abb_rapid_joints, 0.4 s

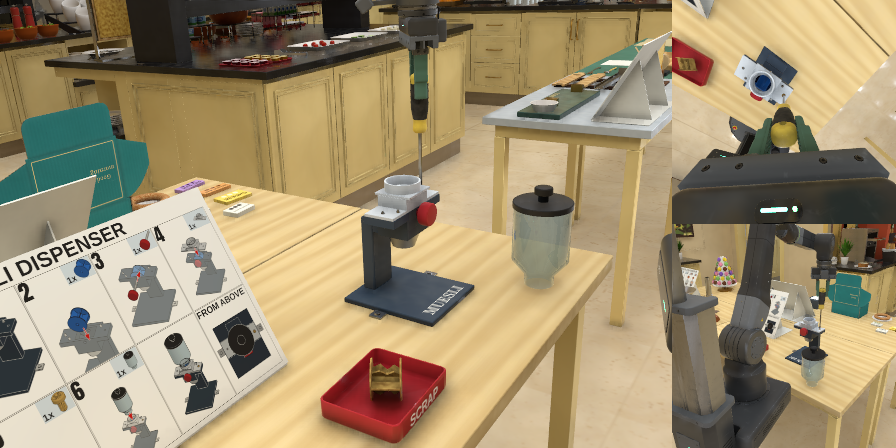R joints 4 30 72 0 78 -29, 569 -102 1120, 0 0 -100, 42 -91 0, 31. Torso joints 489. Base. Camera 281 1008 1325, 35 -86 -36, -93 -36 -6
MoveAbsJ [4.1,30.0,71.8,-0.1,78.1,-28.6], vmax, fine, tool0;
g_MoveTo 31.1;
Set_torso [489.5];
Set_base [0.0,0.0,0.0];

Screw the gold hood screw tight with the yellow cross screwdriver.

MoveAbsJ [4.0,29.9,72.0,0.0,78.1,-83.7], vmax, fine, tool0;
g_MoveTo 0.4;
Set_base [0.0,0.1,0.0];
